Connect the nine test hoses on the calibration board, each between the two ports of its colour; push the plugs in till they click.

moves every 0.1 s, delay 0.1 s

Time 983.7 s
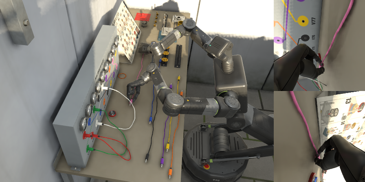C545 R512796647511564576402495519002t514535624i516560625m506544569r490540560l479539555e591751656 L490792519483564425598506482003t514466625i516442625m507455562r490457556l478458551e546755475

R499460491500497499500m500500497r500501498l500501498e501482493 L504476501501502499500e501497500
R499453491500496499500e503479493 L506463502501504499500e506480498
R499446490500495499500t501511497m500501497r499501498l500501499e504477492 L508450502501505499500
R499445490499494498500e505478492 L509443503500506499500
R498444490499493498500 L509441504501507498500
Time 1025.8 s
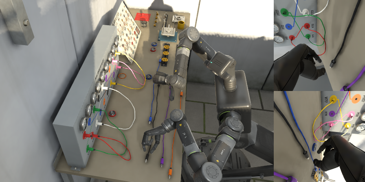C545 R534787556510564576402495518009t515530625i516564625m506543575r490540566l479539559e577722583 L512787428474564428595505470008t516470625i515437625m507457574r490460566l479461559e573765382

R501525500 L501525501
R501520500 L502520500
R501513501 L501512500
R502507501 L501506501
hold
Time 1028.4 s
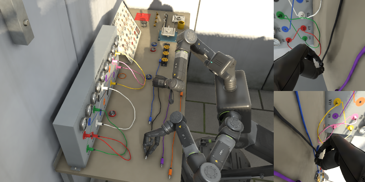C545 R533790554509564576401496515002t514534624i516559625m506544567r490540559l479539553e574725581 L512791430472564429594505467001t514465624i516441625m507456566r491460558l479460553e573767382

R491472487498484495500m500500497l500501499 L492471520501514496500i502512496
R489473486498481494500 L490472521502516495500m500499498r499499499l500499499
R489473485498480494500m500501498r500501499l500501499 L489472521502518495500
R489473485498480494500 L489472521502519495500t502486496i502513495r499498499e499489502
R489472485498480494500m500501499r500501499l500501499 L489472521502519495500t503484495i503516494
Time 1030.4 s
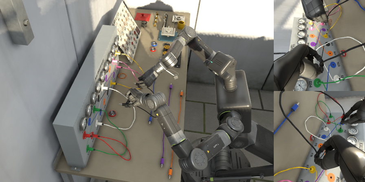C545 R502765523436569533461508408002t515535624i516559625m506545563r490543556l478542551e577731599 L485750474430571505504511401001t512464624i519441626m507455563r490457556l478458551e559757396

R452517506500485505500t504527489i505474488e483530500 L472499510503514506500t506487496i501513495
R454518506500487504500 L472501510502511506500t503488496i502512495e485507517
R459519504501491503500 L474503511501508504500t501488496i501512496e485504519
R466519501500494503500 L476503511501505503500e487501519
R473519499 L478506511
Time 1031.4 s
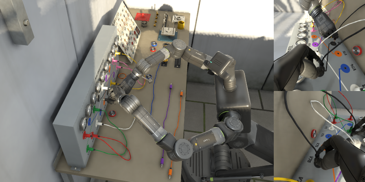C545 R469782524425564518483507402002t515535624i516560625m506545563r490543556l478542551e564751592 L462753484426564523483515403002t516465624i516440626m507455563r490457556l478458550e547761411

hold
Lt500489496
L501499501
Rt501512496i502488496
R500498501 L499498502499502500500
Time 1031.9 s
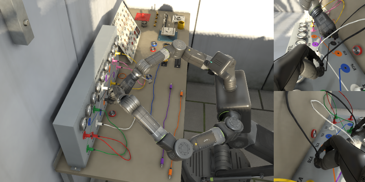C545 R469782524425564518483507402002t515535624i516559625m506545563r490543556l478542551e564752592 L462753484426564523483515403003t515465624i516441625m507455563r490457556l478458550e547761412

R498498502500499501500 L498497501499504499500
R497498502 L497496502500504499500
R498498502500499501500 L498497501500503499500
hold
hold
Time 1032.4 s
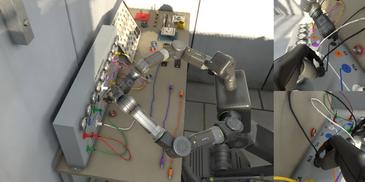C545 R468782524425563517484507402002t515535624i516559625m506545563r490543556l478542551e564752592 L461753484428565526478514403003t515465624i516441625m507455563r490457556l478458550e545760415

hold
hold
Rt500512497i502487496
hold
hold
hold
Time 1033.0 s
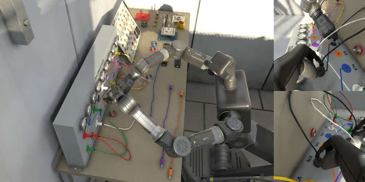C545 R468782524424563517484507402002t514534625i516559625m506545563r490543556l478542551e564752592 L461753484428565526478514403003t515465624i516441625m507455563r490457556l478458550e545760415

Lt500488496i502513495
hold
hold
hold
hold
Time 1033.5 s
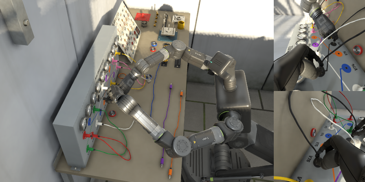C545 R468782524424563517484507402002t513534625i516559625m506545563r490543556l478542551e564752592 L461753484428565526478514403002t513466624i516441625m507455563r490457556l478458550e545760415

R502499500500501499500 L502499502500499500500
R503499500500502499500
R502499500500503499500 L500499502500498500500
R500499500500503499500 L499498502500498499500
R496499500 L497498503
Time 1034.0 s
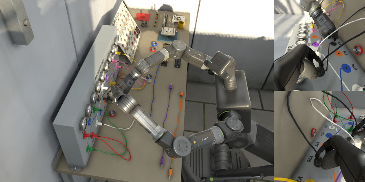C545 R468782524426564519481507402002t513534625i516559625m506545563r490543556l478542551e564752591 L460753484428565524480514403002t513466624i516441625m507455563r490457556l478458550e545760415

R494499501 L495499503
R493499503 L493500502
R493499504 L492499502
R493499504 L493499501
R493500504 L493499501
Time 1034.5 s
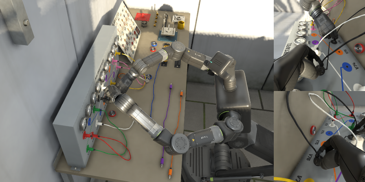C545 R464782525427565520480507402002t513534625i516559625m506545563r490543556l478542551e563753589 L457753485429566524481515403003t514466624i516441625m507455563r490457556l478458550e544759418

R492500505t501514495i502486495 L491500501t501485495i502514495
R491501505t502517494i503484494 L490501502t502482494i503517494
R491501505t501520492i503481492 L491502502t501479492i503519492
Rt502522492i504479491 Lt502476491i504521491
Rt502525490i504476489 Lt502474490i505524489
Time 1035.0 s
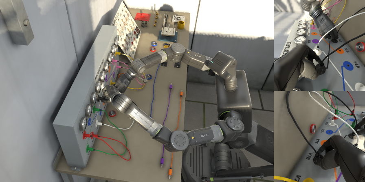C545 R462782525427565519481507402002t514535624i516558625m506545563r490543556l478542551e561755586 L455753485429566524480515403002t515465624i516442625m507455563r490457556l478458550e543759422

Rt502527488i504474487 Lt502473489i505526488
Rt501526489
hold
hold
R495500504t505532485i506469484 L494501501t503468485i506531484
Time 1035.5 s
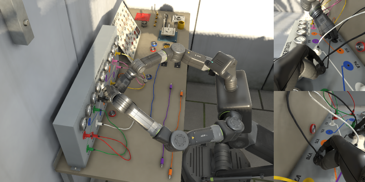C545 R462782525427565519480507402001t513535624i516558625m506545563r490543556l478542551e561755586 L455753485429566524481515403002t515465624i516442625m507455563r490457556l478458550e543759422

R492500506t505534484i507468483 L491501501t503467484i506532483
R489500507t505534483 L488502501i506532482
R486501509i506468482 L485503501t504467483
R484502510t505534483i506469483 L483504500
R483503511 L482505500
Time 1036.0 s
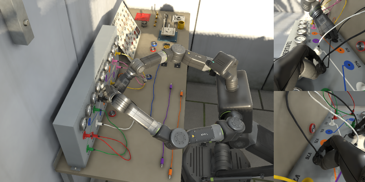C545 R461781525427565519481507402001t516536624i517558625m506545563r490543556l478542551e560756585 L454752485429566525480515403001t517464623i517441625m507455563r490457556l478458550e542758425

L483506500
R486504510
hold
hold
R493502507t500518493i502482493
R496501505500501500500t500499500i500499500
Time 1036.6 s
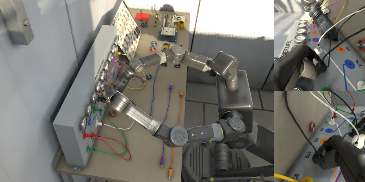C545 R460781526426565519481507402001t518537624i517559625m506545563r490543556l478542551e560757583 L452752485429566525479515403000t519463623i517440625m507455563r490457556l478458550e541758427

R500500502500500500500i500501500
R505499499t500498500i501501500
R512499498500499500500t500498500i500501500e506492512
R516500497500499501500e507490514
R515501498
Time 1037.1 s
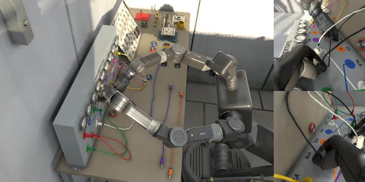C545 R462781525426565519482507402005t518534624i516562625m506545563r490543556l478542551e561755586 L452752486428565525479514403000t520463623i517440625m507455563r490457556l478458550e541758426

R511501498t499498500m500499503r500498502l500499502
R506502499t498497501r500499504l501498503
Rm500499507r500498507l501498506
Rt498498501i499500500m500500504l500500504
Rm500500503r500500504l500500503
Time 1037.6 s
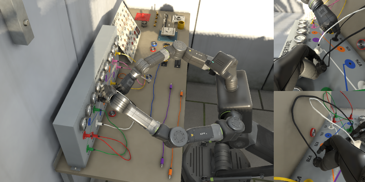C545 R468781524425564518482507402007t517531624i516563626m506544566r490541560l478540554e563753590 L452752486428565525479514403000t520463623i517440625m507455563r490457556l478458550e541758426

Rt499500500m500500502r500500502l500500502
Rm500500502r500500502
Rm500500502r500500502
R496502501m500500502r500500502l501500501
R495503501m500500502
R495503501m500500502r500499501
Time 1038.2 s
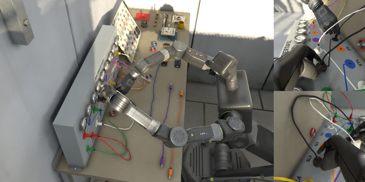C545 R467781524425564518482507402008t515530625i515563626m506544571r490541565l478540559e563753590 L452752486428565525479514403000t520463623i517440625m507455563r490457556l478458550e541758426

Rm500500502l500499501
Rm500500502
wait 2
Ri500501500 L489505500t500482493i503520492
L491504500t500498500i500502500
R499501501 L495502501500499500500t500501500i499499500
R501499501 L500501501t499501500i498499500
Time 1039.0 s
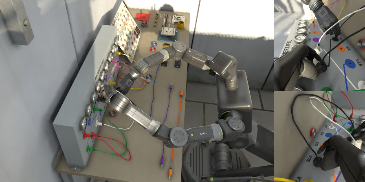C545 R467781524426564518482507402008t515530625i515564626m506544574r490540566l478539560e563753589 L452752486428565525479514403001t521463623i519439626m507455563r490457556l478458550e541758426

R506494500 L508497499500500499500t499501499i499499499
R513488500 L517494497i500499499e506498484
R522483501 L530491494500500499500t500501499
R530479502e511484514 L542489489500498500500
R536479502500501500500e516481518 L548493486499496500500t499502501m500501503r500501502l500501501
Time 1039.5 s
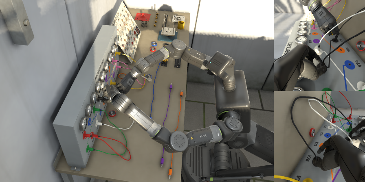C545 R470779524426565518482507402008t515530625i515564626m506544574r490540566l478539560e565750592 L456751485428565525479514403005t520466623i517437625m507455563r490457556l478458550e544758419

R540480502500503499500 L548497486499494499500t497503502i499500501m500501507r501503503l500501503
R544483500499507497500 L543500489499491498500i499499501m500502507r500501505l501502506
R547482498499511496500 L539498491498489496500t497502501r500501503l501501504
R550482499499514495500 L535499495497486494500t498501500m499501504r500499505e517487483
R549483503500516495500 L533500499497485493500r500501505l501501503
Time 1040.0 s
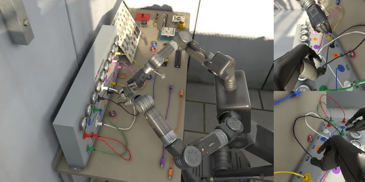C545 R489770524429566523475507404008t515530625i515564626m506544574r490540566l478539560e573740600 L477749478426566515491513401008t517469624i516436626m507457570r490459560l478460555e555759400

R542487516500517496500 L530503507497483494500r500501505
R535493529500518496500e521483512 L528507515497483495500m500499502
R527496543500519497500 L526510522496482496500l500500502
R523497550501519497500 L526511526496482496500
R521497553501518497500 L527511528496482497500m500499501
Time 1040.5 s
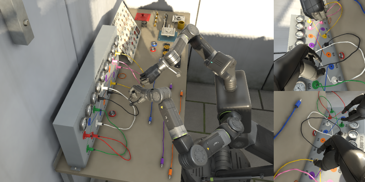C545 R509765533442570541449509414008t515530625i515564626m506544574r490540566l478539560e583730604 L492752480432572492520507402008t516470624i516436626m506457573r490460566l479461558e558753399

R521497552501518497500e524497521 L527512528496482497500
R521497552502518497500e524497520 L527513527496482497500
R521497552502519497500e524499519 L526512527496482496500
R520498550502518498500e522502519 L525511526496483496500e489477539
R517499546501516498500e519504516 L522511524496484497500
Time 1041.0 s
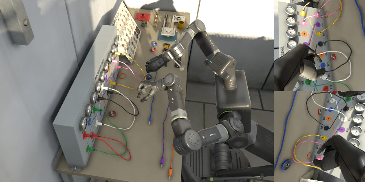C545 R520763560461571558426513434008t515530625i515564626m506544574r490540566l478539560e595729615 L505758492442574467548499412009t516470624i516436626m506456574r490460566l479461559e552743412

R513498535501512498500 L517507517497487498500
R510498523501509498500 L513505511498491499500
R506499511 L507503505
hold
hold
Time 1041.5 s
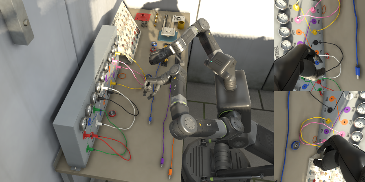C545 R526763576474572565415516449008t515530625i515564626m506544574r490540566l478539560e602730621 L513763499452574453564493423009t516470624i516436626m506456574r490460566l479461559e549736426

hold
hold
hold
R502498498 L501499499
R503497498 L501500498
R503497498
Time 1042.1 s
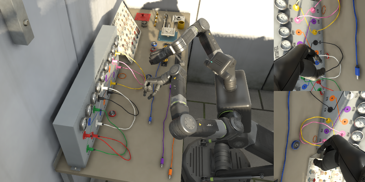C545 R526763575475571565415516449008t515530625i515564626m506544574r490540566l478539560e602730621 L513763499452574454564493423009t516470624i516436626m506456574r490460566l479461559e549736426

hold
hold
hold
B501504500
B502515500
L500499498501500499500 B504530500
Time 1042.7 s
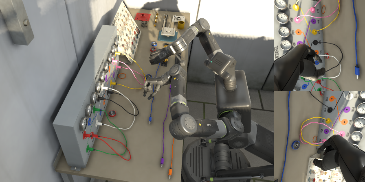C545 R527763575474572565415516449008t515530625i515564626m506544574r490540566l478539560e602730621 L512763499452574453563493423009t516470624i516436626m506456574r490460566l479461559e549737425

L499500494501500499500 B506544500
B508554501
B509558501
B509555501
B507547500
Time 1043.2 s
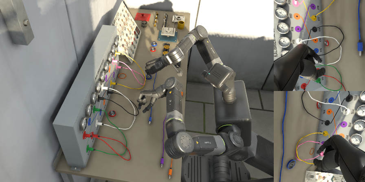C545 R518763549474571565416516449008t515530625i515564626m506544574r490540566l478539560e595730598 L504763473453575454564493423009t516470624i516436626m506456574r490460566l479461559e542737402

B505533500
L503497504 B503518500
hold
hold
hold
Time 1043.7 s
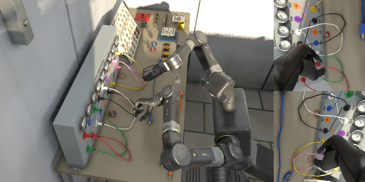C545 R515763538474571565415516449008t515530625i515564626m506544574r490540566l478539560e590730584 L500763462452575454564493423009t516470624i516436626m506456574r490460566l479461559e537736389

hold
hold
hold
hold
hold
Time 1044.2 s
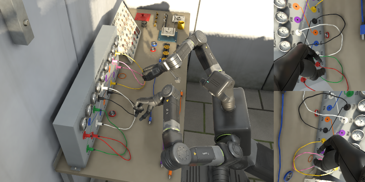C545 R515763538474571565415516449008t515530625i515564626m506544574r490540566l478539560e590730585 L500763462452575454564493423009t516470624i516436626m506456574r490460566l479461559e537737389

R504502506500502501500 L503501503500498501500
R507505514501506502500 L506505507500495502500
R511510527501511504500 L510511514499490503500
R515514538501515505500 L513515520498485503500
R518518546501517506500e516526522 L515518525498482504500e499483548
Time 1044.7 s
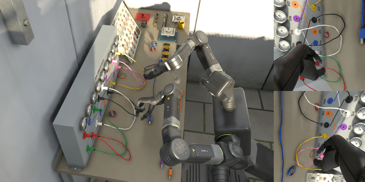C545 R517766546478570568410513458008t515530625i515564626m506544574r490540566l478539560e592732587 L503766466455573449570494429009t516470624i516436626m506456574r490460566l479461559e536736393

R520520550502519506500 L517519527498481505500e507475553
R520520550502520506500 L517519526498481506500e513472556
R520519550503520506500 L517519526498481505500e516476559
R520519549503520506500 L516519525498481505500e516484558
R519520549502519506500 L516520524498481505500e508503557
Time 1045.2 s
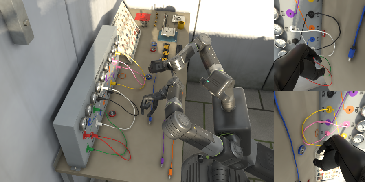C545 R527775570494566574401504488008t515530625i515564626m506544574r490540566l478539560e602743597 L511775478468568434589499455009t516470624i516436626m506456574r490460566l479461559e540725419

R518519547502519506500 L515520523499482505500e499520552
R517517544502517506500 L514518521499483504500
R513512533502513504500 L511513516499487503500
R510507522502509503500 L508508510499491503500e508505526
R505502510501505502500 L504504504
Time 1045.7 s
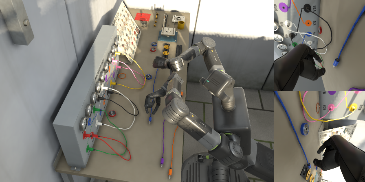C545 R536784591509565576401496516008t515530625i515564626m506544574r490540566l478539560e613755603 L518784488482564426598504481009t516470624i516436626m506456574r490460566l479461559e542731442

L502500500
L501499499
hold
hold
L500504499
L500511499
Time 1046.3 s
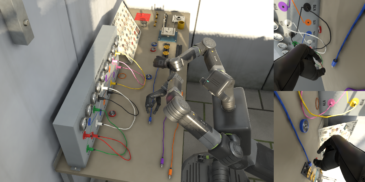C545 R536785593511564576402494519008t515530625i515564626m506544574r490540566l478539560e614756604 L518785489483564425598505483009t516470624i516436626m506456574r490460566l479461559e544730445

L499520499
L499525499500499500500
L499525498
L500521498e492517503
L501513499e493515502
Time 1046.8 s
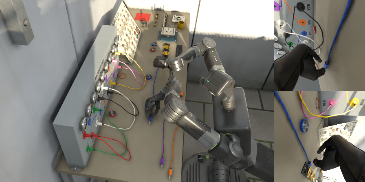C545 R536785593511565576402494519008t515530625i515564626m506544574r490540566l478539560e614756604 L518794489484564425599505484009t516470624i516436626m506456574r490460566l479461559e541736447

L501507499e496509501
R501499499
Lt502501501
Li499500500
hold
Lt503501501
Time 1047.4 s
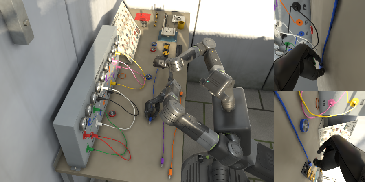C545 R537785593511564576402494519008t515530625i515564626m506544574r490540566l478539560e614757604 L518798489484564425599505484009t513470624i515436626m506456574r490460566l479461559e540739448

Lt503495500i501506500
L501499498t502495500
Lt502494500i501507500
Lt502494500i501506500
Lt502494498i501508497
Lt503488496i502513495m500500497r500500497l500499498
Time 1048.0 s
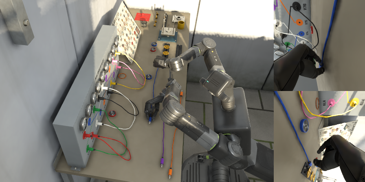C545 R536785593511564576402494519008t515530625i515564626m506544574r490540566l478539560e614757604 L518797489484564425598505484003t513466625i516440627m506456574r490460566l479461559e540739448

Lt503483494i503518493l501500497
L501499499t503483494i503516494m500500497r500500497l501499497
Lt503483494i503517494m500500497r500500497l501499498
Lm500500497r500500497l501499498
L501496498m500500497r500500497l500500498
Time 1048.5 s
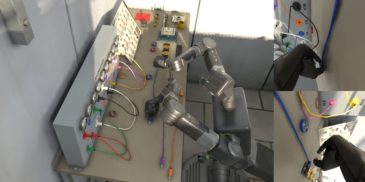C545 R536785593511564576402494519008t515530625i515564626m506544574r490540566l478539560e614757604 L518797489484564425598505484002t513465624i516441626m506456571r490460563l479460556e540739448

L500492496t503485495i503516494m500500497r500500497l500500498
L499488490t502490497i501511496m500500497l500500498
L497487483t502492498i501509497m500500497r500499497l500499498
L495490475m500500497r500499498e496490478
L494494469i501508498e495490473
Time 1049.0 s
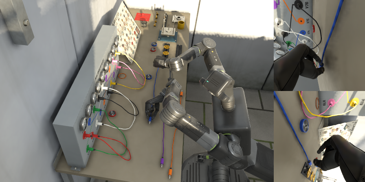C545 R537785593511565576402494519008t515530625i515564626m506544574r490540566l478539560e614757604 L517794486484564425598505483003t514466624i516441626m506456566r490460559l479460553e539737444

L494496467r499498500e493494470
L494497467e496492471
L493497467e502485474
L494497469e507480477
L496497476e508482483
